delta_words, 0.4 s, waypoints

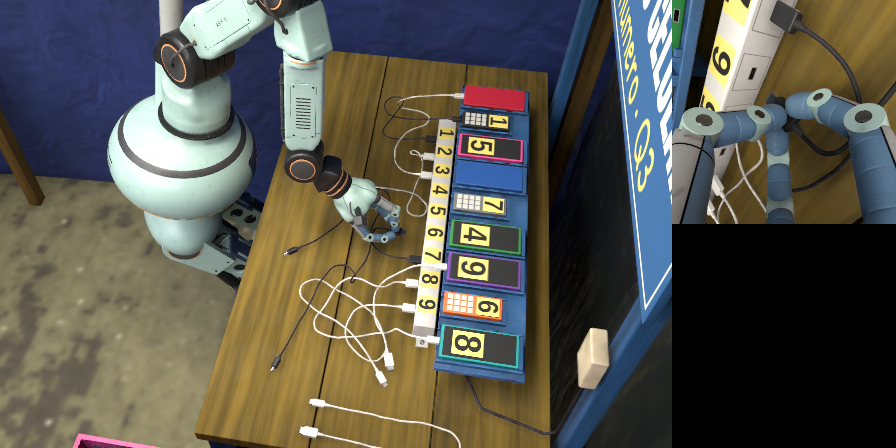R 103 1192 929, 70 70 -15, -67 71 21, 7, tips 0 -7 141, 14 2 144, -13 2 144. Base. Camera 1232, -1 78 62, 100 1 0

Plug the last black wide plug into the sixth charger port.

R right 24 down 9 near 1 tipnear 2 ccw 3 tipright 2 close 7t500501499i484497492m517498491
